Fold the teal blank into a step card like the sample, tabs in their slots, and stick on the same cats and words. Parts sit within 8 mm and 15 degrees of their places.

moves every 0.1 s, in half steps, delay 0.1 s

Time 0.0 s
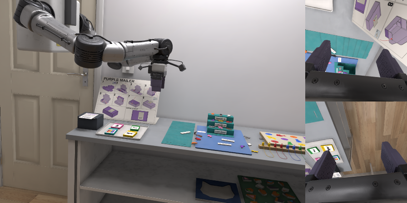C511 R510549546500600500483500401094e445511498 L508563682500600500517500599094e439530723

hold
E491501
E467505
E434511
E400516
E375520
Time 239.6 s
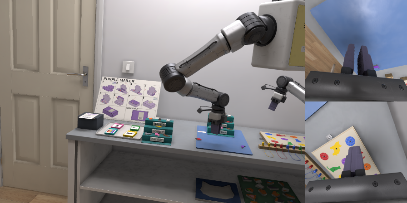C511 R690585663476596513550501586000e734566587 L588609594500600500561500579011e524535551

L384494490500416502500
L385494502500416502497
L387492512500418500500
L389492525500416500500
L390492533500416502500e487474492
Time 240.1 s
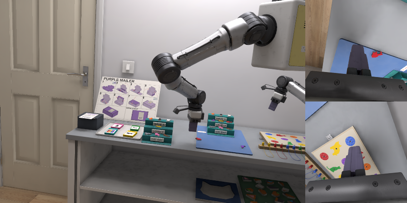C511 R690585663476596513550501586000e734566587 L554607593499600500481500598000e515522532

L390492535498416502500
L390490537498418502500
L392490537500418502500
L392490537500416502500
L390490537500416500500
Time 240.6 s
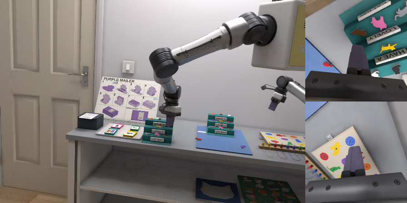C511 R690585663476596513550501586000e734566587 L525605603499600498418500557000e513519534

L396492534500420500500
L422508525500440502500
L449522515498464502500
L479520507500484500500
hold
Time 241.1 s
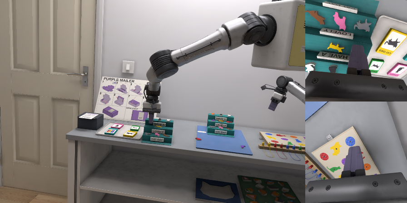C511 R690585663476596513550501586000e734566587 L505605609500600497400501507000e514521539

L500500500500500502500
L500500500
hold
L505500497500504500540
L527496484500522500540
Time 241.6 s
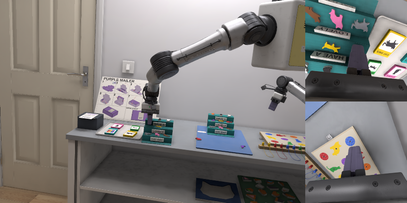C511 R690585663476596513550501586000e734566587 L504606610500600497400500505000e515522540

L553492469500544500540
L581488455500566500538
L598484447500580500500e490474456
L610484449500588498500e491474464
L615486456500590498500
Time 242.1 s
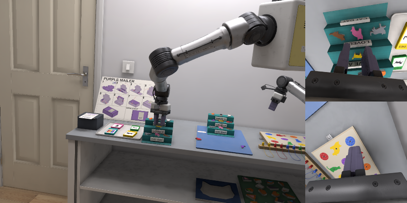C511 R690585663476596513550501586000e734566587 L520604601498600497412500548031e513518531

L619490470500588498500
L624496483500588498500
L626498498500588498500
L625500504500588498500
L624500508500588498500
